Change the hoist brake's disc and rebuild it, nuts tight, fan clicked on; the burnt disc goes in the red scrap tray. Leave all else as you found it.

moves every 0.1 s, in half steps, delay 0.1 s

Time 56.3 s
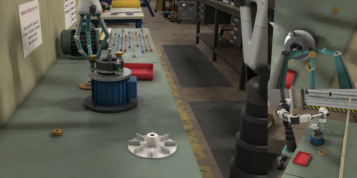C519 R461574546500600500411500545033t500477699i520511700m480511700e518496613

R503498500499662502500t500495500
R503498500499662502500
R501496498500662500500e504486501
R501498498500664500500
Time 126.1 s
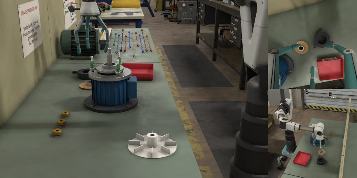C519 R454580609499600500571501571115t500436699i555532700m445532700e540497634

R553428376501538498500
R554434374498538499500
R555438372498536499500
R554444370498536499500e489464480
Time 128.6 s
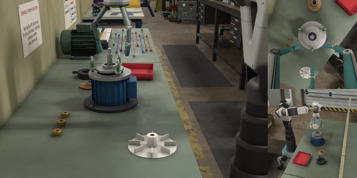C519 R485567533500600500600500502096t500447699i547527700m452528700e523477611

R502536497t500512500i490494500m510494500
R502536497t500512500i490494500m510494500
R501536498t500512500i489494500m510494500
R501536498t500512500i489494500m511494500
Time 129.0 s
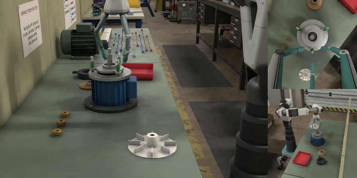C519 R485573533500600500600500502065t500463699i534520700m465520700e522479610

R501534498t500512500i489494500m511494500
R501532498t500505500i489494500m511493500
R503528500t500505500i495497500m505497500
R502518497t500501500m501499499
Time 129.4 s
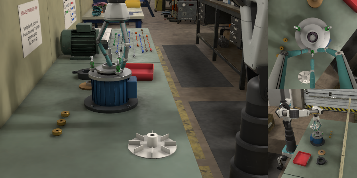C519 R485579533500600500600500502036t500475699i521512700m478512700e520482610

Rt500508498i492495497m509495497
Rt500501500i498499500m503499500
Rt500505499i493496498m506496499
Rt500498501i503502501m497501501
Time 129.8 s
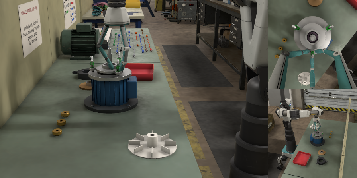C519 R485581533500600500600500502025t500480699i516509699m484510699e520483610

hold
Rt500503501i498499501m502499501
Rt500504500i497498500
Rt500505500i496498500
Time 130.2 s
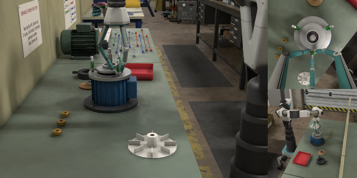C519 R485581533500600500600500502021t500483699i514508699m485508700e520483610

Rt500505500i496498500m504498500
Rm504498500
Rt500505500i496498500m504498500
Rt500505500i496497500m505498500
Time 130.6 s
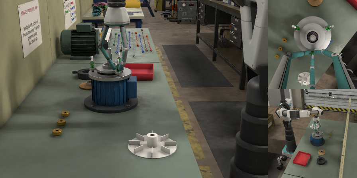C519 R485581533500600500600500502013t500488700i511507700m489506700e520483610

Rt500502499i497498499m504498499
Rt500505497i492495496m509494496
Rt500508497i489494495m511493495
R503488500t500508497e504494501
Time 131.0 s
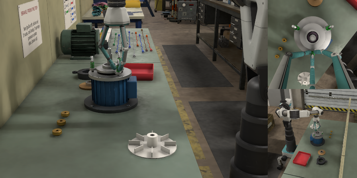C519 R485581533500600500600500502010t500489699i510506699m490505700e520483610

R503472500m510495496e509486501
R502452497
R502438497
R502434494
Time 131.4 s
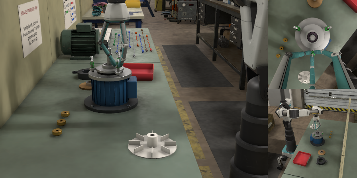C519 R485575533500600500600500502010t500490699i510506699m490506700e522479610

R501440488
R499462470
R496490443
R491524418
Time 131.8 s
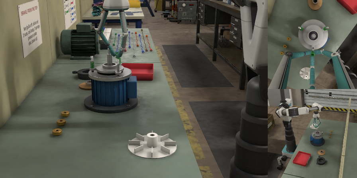C519 R484569529500600500600500502010t500490699i510506699m490506700e521477608

R488554399e440512414
R487580393
R487596396
R490608405
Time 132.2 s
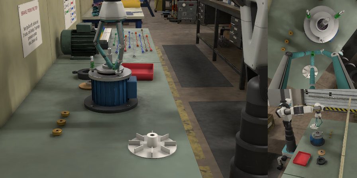C519 R482579513500600500600500502010t500490699i510506699m490506700e511479592

R492618417
R495624431
R496628446t500506498m511495495e460572435
R498620464e469566449
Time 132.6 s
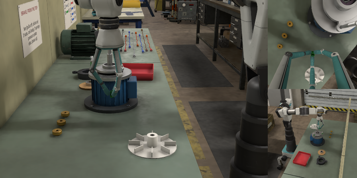C519 R481599501501600500600499502010t500490699i510506699m490506699e503490579

R499604480
R501578491
R502554497
R502530497
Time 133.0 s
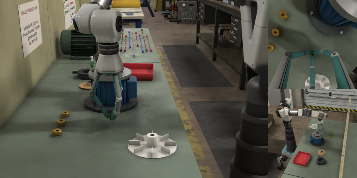C519 R480614499500600500600500502010t500489699i510506699m490506699e500498574

R502514497
hold
hold
hold
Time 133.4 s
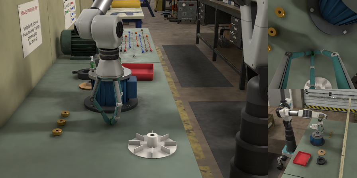C519 R480616499500600500600500502010t500489699i510506699m490506699e499499574

Rt500505499i492496497m508497497
Rt500502499i497499499m503499499
Rt500499500i501500500m499500500
Rt500499500i501501500m499500500
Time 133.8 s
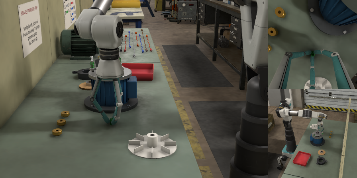C519 R480616499500600500600500502012t500489699i511507699m489506699e499499574

Rt500498500i502501500m499501500
R501496498t500498500i502501500m498501500
R503478500t500494500i505503500m495503500
R502454501t500493500i505503500m494503500
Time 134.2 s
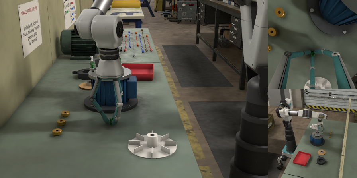C519 R480615499500600500600500502019t500485699i514508699m486508699e499499574

R498420506t500494500i504502500
R494394515i502501500
R486378537m499501500
R480376557
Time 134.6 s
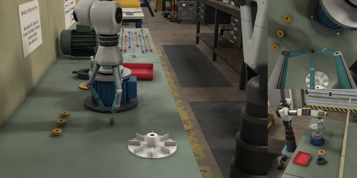C519 R479601501500600500600500502029t500479699i518511699m482510699e502491579

R472380575
R467390589e546456581
R463400599e549462580
R460408606
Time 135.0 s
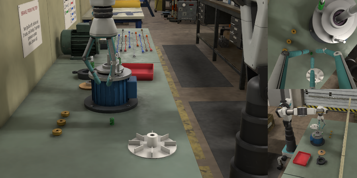C519 R474583515500600499600500502029t500479699i518511699m482511699e509483592

R455418613
R455428617
R456444616
R460460606
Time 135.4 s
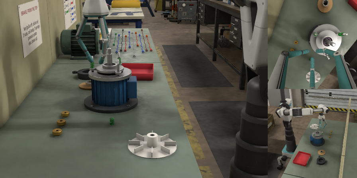C519 R466571533500600499600500502029t500479699i518511699m482511699e517481605

R468488585
R476514559
R488542531
R496562512e492524504
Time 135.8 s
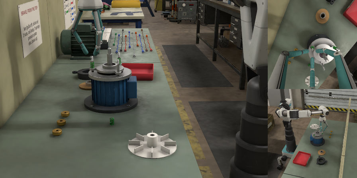C519 R461572545500600499600500502029t500479699i518511699m482511699e520484611

R500560503
R501548498
R502528497
hold
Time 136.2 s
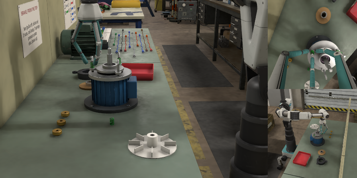C519 R461580546500600500600500502029t500479699i518511699m482511699e519486611

hold
hold
hold
Rt500504500i496498500m504498500
hold
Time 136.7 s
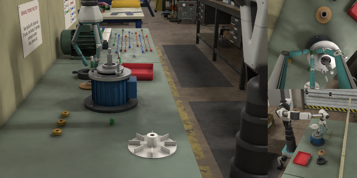C519 R461581546500600500600500502028t500480699i517510699m482510699e519486611

Rt500504500i496498500m504498500
Rt500504500i496497500m504498500
Ri496497500m504498500
Rt500504500i496497500m504498500
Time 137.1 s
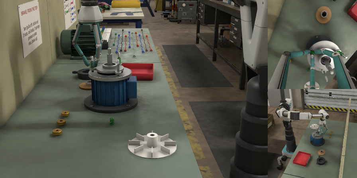C519 R461581546500600500600500502015t500486699i512507699m488507699e519486611

Rt500504500i496498500m504498500
Rt500500501i499500500m504497500
Rt500502499i495498498m504497498
Rt500506497i490494496m508495496
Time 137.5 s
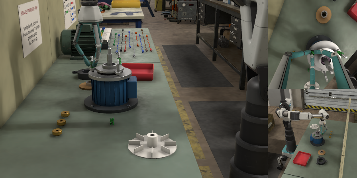C519 R461581546500600500600500502012t500487700i511506700m490506700e519486611

R501488498t500506498i492496497m506497497
R501472498
R501452498t500504499
R504440498i493496497
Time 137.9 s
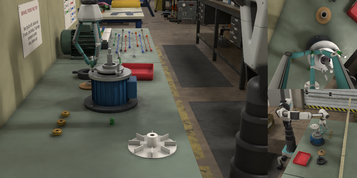C519 R461578546500600500600500502011t500488699i510506699m490506699e519485611

R503436495i493495497m507496497
R504442488
R505460472t500505498
R507484444m507497498
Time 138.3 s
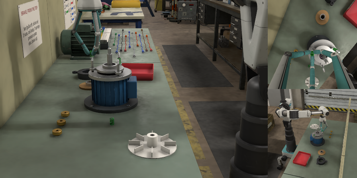C519 R461569544500600500600500502011t500487699i510505699m490506699e520482610

R511512418t500506498i492496497
R513536394e456502433
R514556383m508495497
R513568380i491496497
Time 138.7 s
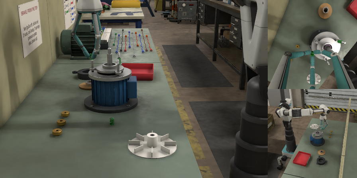C519 R463573530500600500600500502011t500488699i510505699m490506699e514482600

R514578383
R515588388i491495497
R514596395
R513604404t500506498m509495496
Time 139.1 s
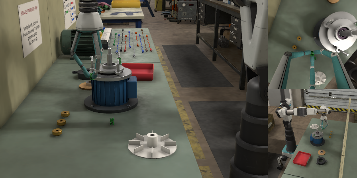C519 R465587512500600500600500502010t500488699i510505699m490506699e506487586

R511610418i491495496
R510616434
R509608452t500507498i490495496m509495497e473560444
R506594470
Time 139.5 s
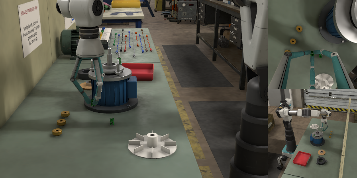C519 R466605501500600500600500502010t500488699i510505699m490506699e500497575

R504572483
R503548492
R502528497
hold
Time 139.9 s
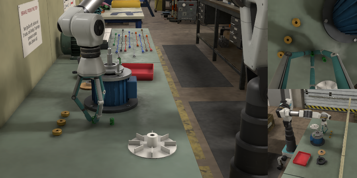C519 R466615499500600500600500502010t500488699i509505699m490506699e498502572

hold
hold
hold
Rt500503499i495497498m505497498
Rt500501500i500500501m500500501
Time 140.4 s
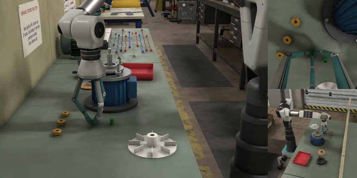C519 R466616499500600500600500502010t500488699i510505699m490506699e498502572

Rt500499500i501501500m499501500
Rt500498500i501501500m499501500
Rt500498500i502501499m498501499
R501496498t500497500m498501500
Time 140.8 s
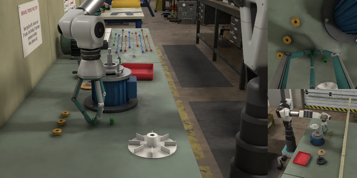C519 R466616499500600500600500502015t500486699i511507699m488507699e498502572

R501480498t500494500i507504500m494503500
R503458500
R504424505t500496500m496502500
R508398513
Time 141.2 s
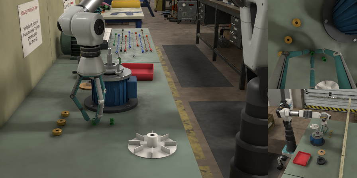C519 R466611499500600500600500502028t500480699i518510699m482510699e499499573

R512378528
R516372543
R520374558
R526380572e545436578
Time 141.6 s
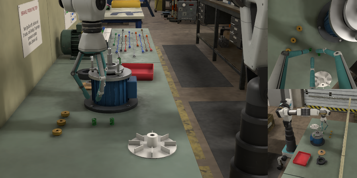C519 R468591505499600500600501502029t500479699i518510699m482510699e504489582

R528388583e553440585
R531396592
R533406599
R536414606
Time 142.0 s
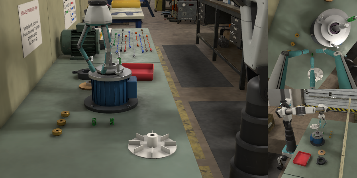C519 R472574519499600499600501502029t500479699i518510699m482510699e513479596

R537422611
R540432618
R541446623e582498599
R541462626
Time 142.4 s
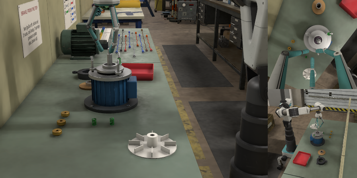C519 R478563538499600499600501502029t500479699i518510699m482510699e525477613

R540488618
R536514603
R527548577
R518572551
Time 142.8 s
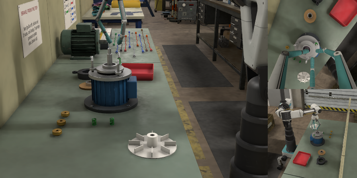C519 R483564556500600499600500502029t500479699i518510699m482510699e537481627

R511584527e507538522
R505584511e496530509
R503568502e492526504
R504548498e492528504
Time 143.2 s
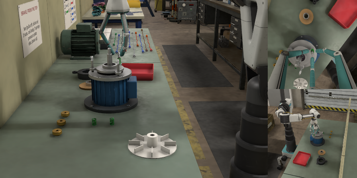C519 R484577560500600500600500502029t500479699i518510699m482510699e537487629

R504528498e495524504
hold
hold
hold
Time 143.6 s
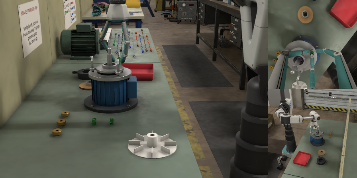C519 R485581560500600500600500502029t500479699i518510699m482510699e536489629

hold
R498496499t500503500i496498500m504498500
hold
Rt500503500i496498500m504498500
R500498497t500503500i496498500m504498500
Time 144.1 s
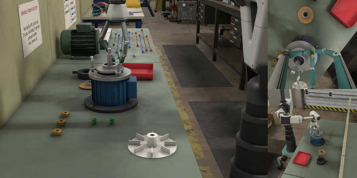C519 R484581560500600500600500502022t500482699i515508699m486508699e536489630

Rt500503500i496498500m504498500
Rt500503500i496498500m504498500
Rt500503500i496498500m504498500
Rt500503501i500499500m499500500
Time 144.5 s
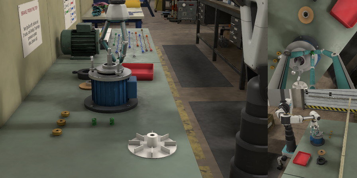C519 R484581560500600500600500502013t500486699i511507700m489506700e536489629

Rt500503501i501500500m499500500
R501494498t500504501
R503480500t500502499i496498499m504498499
R504460498t500505497i490494496m510495496
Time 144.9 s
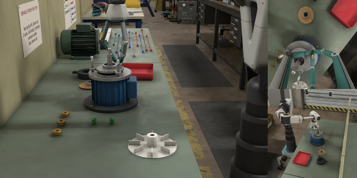C519 R484580560500600500600500502012t500489700i512507700m488507700e536489629

R504442498t500507496i487493495m512493495
R503432495i489494496m511494496
R504430488500498500500t500506498i489495496
R506432475500496500500
